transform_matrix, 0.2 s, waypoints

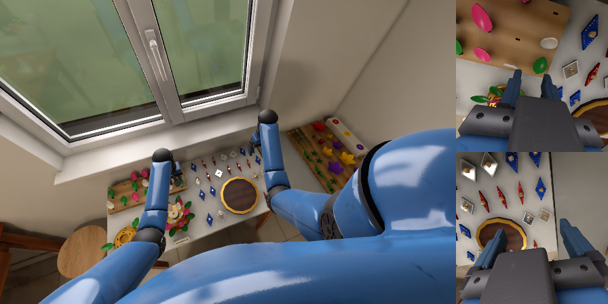R 524 -341 964, 0 0 -100, 0 -100 0, 94. L 545 102 878, 2 1 -100, 9 -100 -1, 37. Base. Camera 98 -24 1705, 52 -18 -83, -33 -94 0
right matrix: 1.000 0.000 -0.001 0.524 0.000 -1.000 -0.001 -0.341 -0.001 0.001 -1.000 0.964; gripper: 0.094
left matrix: 0.996 0.085 0.023 0.545 0.085 -0.996 0.011 0.102 0.024 -0.009 -1.000 0.878; gripper: 0.037
base: 0.000 0.000 0.000

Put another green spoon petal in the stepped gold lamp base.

right matrix: 1.000 0.000 0.000 0.523 0.000 -1.000 0.000 -0.341 0.000 0.000 -1.000 0.964
left matrix: 1.000 0.015 0.001 0.553 0.015 -1.000 0.000 0.087 0.001 0.000 -1.000 0.874
